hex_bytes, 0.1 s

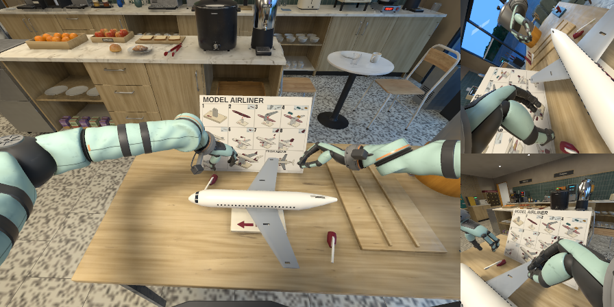R 208 421 374, -74 67 -10, -14 0 99, 0, tips 12 34 103, 18 42 105, 4 41 105. L -25 469 411, -8 99 14, -91 -1 -40, 44, tips 13 -11 104, 18 -68 105, 3 -67 105. Base. Head 0 42. Camera 631, 0 71 70, 100 0 0

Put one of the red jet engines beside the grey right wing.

7ED801811800800800FFF80580D8088008008008008008007B182D86C8257F08E973E800800800800800800800800800800800800800800
